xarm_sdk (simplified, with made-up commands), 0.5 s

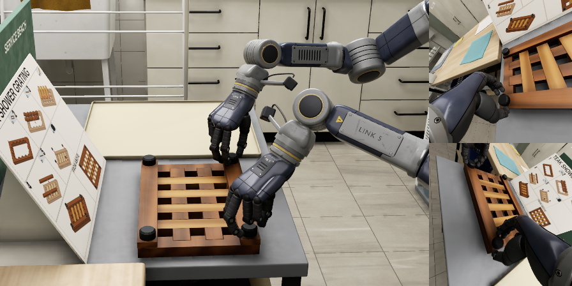R 606 -150 930, 0 -1 -100, 72 69 -1, 35, tips 15 22 124, 24 72 125, 6 72 125, -10 40 66, -21 39 59. L 605 154 934, 0 -1 -100, -90 -43 0, 36, tips 15 -22 124, 24 -73 126, 6 -73 126, -10 -40 66, -21 -39 60. Base. Camera 759 1162 1545, -8 -91 -41, -100 8 2
right.set_servo_cartesian([606.3, -150.4, 929.5, -179.4, 0.3, 133.8])
right.set_gripper_position(314)
right.move_thumb(14.6, 21.6, 124.4)
right.move_index(24.0, 71.9, 125.4)
right.move_middle(5.7, 72.2, 125.4)
right.move_ring(-9.9, 40.1, 65.8)
right.move_little(-21.5, 38.8, 59.3)
left.set_servo_cartesian([605.3, 153.9, 933.6, 179.8, -0.6, -64.7])
left.set_gripper_position(319)
left.move_thumb(15.1, -21.8, 124.0)
left.move_index(23.8, -72.8, 125.8)
left.move_middle(5.9, -72.8, 125.7)
left.move_ring(-9.9, -39.8, 65.5)
left.move_little(-21.3, -39.4, 59.5)
base.move(0.0, 0.0, 0.0)

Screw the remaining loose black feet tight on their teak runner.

right.set_servo_cartesian([607.2, -150.3, 930.0, -179.9, 0.0, 177.0])
right.set_gripper_position(269)
right.move_thumb(15.1, 24.6, 123.9)
right.move_index(23.5, 69.4, 124.9)
right.move_middle(6.2, 70.2, 124.9)
right.move_little(-21.4, 38.9, 59.1)
left.set_servo_cartesian([605.8, 153.8, 933.1, 180.0, -0.1, -21.2])
left.set_gripper_position(273)
left.move_thumb(15.1, -24.3, 124.4)
left.move_index(23.8, -69.3, 125.3)
left.move_middle(5.9, -69.8, 125.2)
left.move_ring(-9.9, -39.9, 65.3)
left.move_little(-20.9, -39.5, 59.0)
base.move(-0.1, -0.1, 0.0)
